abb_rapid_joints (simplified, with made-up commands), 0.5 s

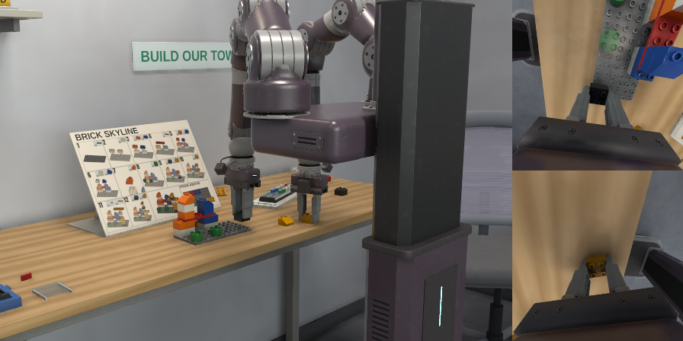R joints 9 49 50 85 -1 -4 -114, 346 -234 796, 0 0 -100, -96 -28 0, 31. L joints -33 55 38 66 -1 22 -58, 412 -39 834, 0 1 -100, 100 -3 0, 30. Torso joints 823. Base. Camera -775 1046 1261, 71 -68 -19, -69 -72 -1
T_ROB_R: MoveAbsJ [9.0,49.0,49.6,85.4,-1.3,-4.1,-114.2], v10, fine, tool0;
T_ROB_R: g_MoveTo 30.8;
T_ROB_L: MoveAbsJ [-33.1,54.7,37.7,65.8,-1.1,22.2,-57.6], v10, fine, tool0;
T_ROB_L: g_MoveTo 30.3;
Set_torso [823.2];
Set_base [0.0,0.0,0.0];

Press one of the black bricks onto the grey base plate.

T_ROB_R: MoveAbsJ [9.0,49.1,49.5,85.4,-1.5,-4.1,-114.0], v10, fine, tool0;
T_ROB_R: g_MoveTo 0.0;
T_ROB_L: MoveAbsJ [-33.0,57.5,37.4,63.8,-0.7,21.4,-58.0], v30, fine, tool0;
T_ROB_L: g_MoveTo 0.0;
Set_base [-0.1,0.1,0.0];
